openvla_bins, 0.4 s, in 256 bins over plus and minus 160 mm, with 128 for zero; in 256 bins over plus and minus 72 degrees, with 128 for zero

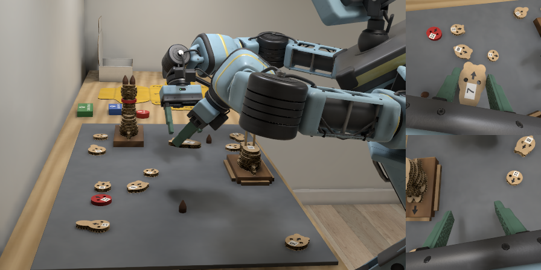R -48 -18 1437, 14 95 -28, -95 5 -30, 70. L -47 7 1225, -63 65 43, 34 -26 90, 44. Base. Camera 515, 4 -95 -30

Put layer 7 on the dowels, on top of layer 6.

128 128 128 128 128 128 163 187 77 168 126 176 143 82 128 128 128
